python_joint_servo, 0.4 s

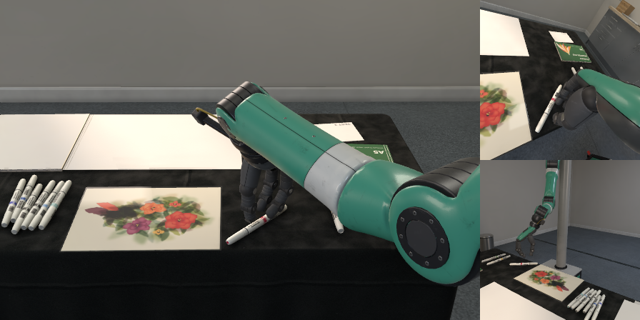R joints -32 33 58 -27 -79 79, 708 303 806, -4 17 -99, 73 -66 -15, 22, tips 22 37 153, 30 79 154, 5 79 154. Camera -99 350 1388, 86 -1 -51, -1 -100 0
arm.servo_j([-0.556, 0.573, 1.012, -0.466, -1.377, 1.370])
arm.gripper.move(0.022)
arm.move_thumb(0.022, 0.037, 0.153)
arm.move_index(0.030, 0.079, 0.154)
arm.move_middle(0.005, 0.079, 0.154)

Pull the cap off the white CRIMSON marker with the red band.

arm.servo_j([-0.563, 0.619, 0.895, -0.474, -1.316, 1.407])
arm.gripper.move(0.023)
